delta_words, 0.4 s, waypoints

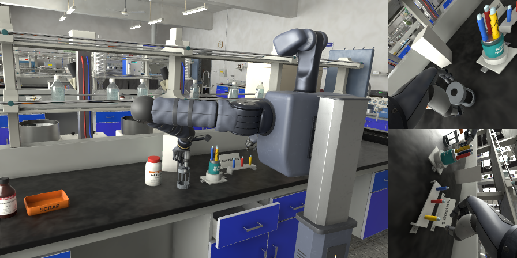R 353 444 1598, -13 82 56, -97 0 -23, 13, tips 15 27 124, 15 66 125, 6 44 75, -10 40 66, -21 39 60. L -24 473 1314, 0 100 0, 21 0 -98, 72, tips 15 -3 124, 23 -90 126, 6 -90 125, -10 -40 66, -22 -39 59. Base. Camera 1372, 1 21 98, 100 -5 0

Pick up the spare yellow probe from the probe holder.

R right 0 close 1i499500500m500500500r500500499l500500500 L up 48 tipaway 0 open 1t500500500i500500500m500500500r500500500l500500500 B500500500
